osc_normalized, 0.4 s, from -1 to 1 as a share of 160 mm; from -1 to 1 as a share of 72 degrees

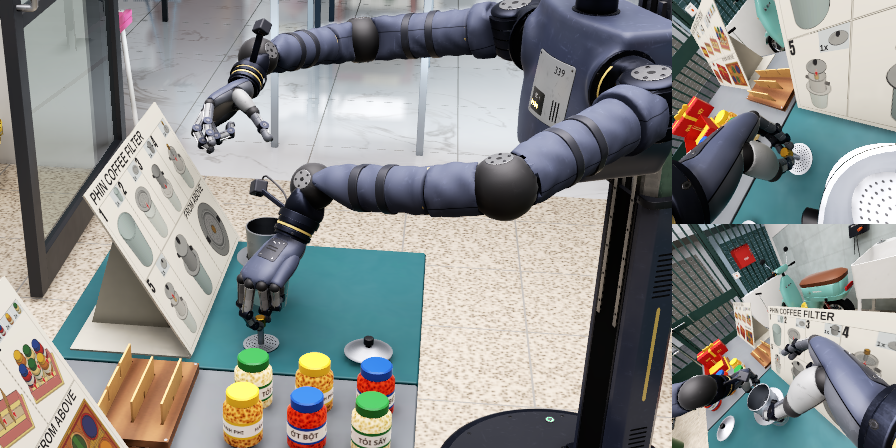R 655 -85 251, -10 87 -48, 99 11 0, 86, tips 15 -4 125, 23 97 126, 7 97 125, -10 40 66, -21 39 60. L 683 164 48, 0 0 -100, -85 -52 0, 7, tips 15 -36 124, 24 -57 125, 6 -59 125, -10 -40 61, -21 -40 55. Base. Camera 1066 1636 929, -29 -86 -43, -95 31 2

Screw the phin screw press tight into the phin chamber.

[-0.036, 0.281, -0.397, 0.000, 0.000, 0.000, -0.75, 0.001, -0.014, 0.000, 0.000, 0.000, 0.000, -0.003, 0.003, 0.000, 0.000, 0.000, 0.000, 0.000, 0.000, 0.000, -0.003, -0.001, 0.169, 0.001, 0.000, 0.047, 1.00, 0.004, -0.006, -0.001, 0.000, 0.000, 0.000, 0.002, 0.008, -0.004, 0.001, -0.003, -0.019, -0.005, -0.002, -0.016, 0.000, 0.000, 0.000]
